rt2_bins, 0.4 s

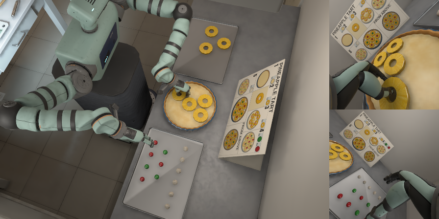R 414 -377 269, 0 0 -100, 100 0 0, 81, tips 13 -10 103, 20 89 104, 5 90 105. L 479 -37 32, 0 0 -100, -99 -14 0, 11, tips 12 -23 104, 13 -55 105, 6 -38 53. Base. Camera 694 -605 1293, -20 34 -92, 94 32 -9

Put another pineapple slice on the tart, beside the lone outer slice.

0 128 128 128 128 128 128 0 128 128 128 128 128 128 128 128 128 129 138 147 128 128 124 181 129 134 128 128 121 128 128 130 133 128 128 128
